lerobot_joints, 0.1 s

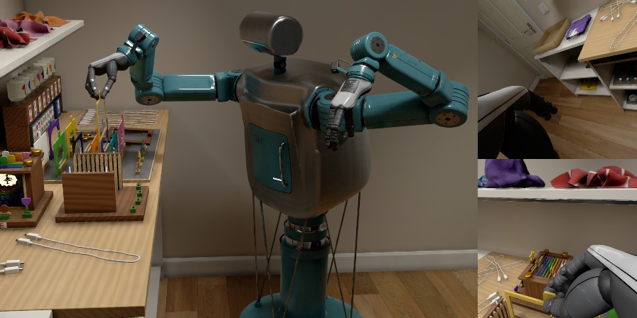R joints 101 27 -48 97 46 -93 96, 654 -105 289, 37 56 -74, 86 -51 4, 0, tips 15 39 124, 24 53 126, 7 52 125. L joints 92 123 -33 130 103 -91 39, 297 469 246, 0 0 -100, -91 -42 0, 96, tips 15 12 123, 21 -106 124, 4 -106 125. Torso joints 180. Base. Camera 1285 1536 638, -53 -80 -30, -84 55 1
{"right_j1.pos": 100.6, "right_j2.pos": 26.8, "right_j3.pos": -47.7, "right_j4.pos": 97.2, "right_j5.pos": 46.3, "right_j6.pos": -93.4, "right_j7.pos": 95.5, "right_grip.pos": 0, "right_thumb_x.pos": 15.2, "right_thumb_y.pos": 39.0, "right_thumb_z.pos": 124.1, "right_index_x.pos": 23.9, "right_index_y.pos": 52.7, "right_index_z.pos": 125.6, "right_middle_x.pos": 6.5, "right_middle_y.pos": 52.4, "right_middle_z.pos": 124.9, "left_j1.pos": 91.8, "left_j2.pos": 122.8, "left_j3.pos": -33.0, "left_j4.pos": 130.0, "left_j5.pos": 103.3, "left_j6.pos": -90.7, "left_j7.pos": 39.2, "left_grip.pos": 100, "left_thumb_x.pos": 15.2, "left_thumb_y.pos": 12.0, "left_thumb_z.pos": 123.1, "left_index_x.pos": 21.2, "left_index_y.pos": -105.7, "left_index_z.pos": 124.2, "left_middle_x.pos": 4.1, "left_middle_y.pos": -106.2, "left_middle_z.pos": 125.3, "t1.pos": 180.2, "forward.pos": 0.0, "left.pos": 0.0, "turn_left.pos": 0.0}

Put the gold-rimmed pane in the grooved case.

{"right_j1.pos": 103.4, "right_j2.pos": 18.0, "right_j3.pos": -50.7, "right_j4.pos": 91.4, "right_j5.pos": 42.2, "right_j6.pos": -94.7, "right_j7.pos": 98.4, "right_grip.pos": 0, "right_thumb_x.pos": 16.3, "right_thumb_y.pos": 48.6, "right_thumb_z.pos": 120.8, "right_index_x.pos": 22.5, "right_index_y.pos": 47.2, "right_index_z.pos": 123.6, "right_middle_x.pos": 5.9, "right_middle_y.pos": 46.7, "right_middle_z.pos": 122.2, "left_j1.pos": 91.9, "left_j2.pos": 122.9, "left_j3.pos": -33.0, "left_j4.pos": 130.0, "left_j5.pos": 103.4, "left_j6.pos": -90.7, "left_j7.pos": 39.2, "left_grip.pos": 100, "left_thumb_x.pos": 15.2, "left_thumb_y.pos": 12.0, "left_thumb_z.pos": 123.1, "left_index_x.pos": 21.2, "left_index_y.pos": -105.7, "left_index_z.pos": 124.2, "left_middle_x.pos": 4.1, "left_middle_y.pos": -106.2, "left_middle_z.pos": 125.3, "t1.pos": 180.1, "forward.pos": 0.0, "left.pos": 0.0, "turn_left.pos": 0.0}
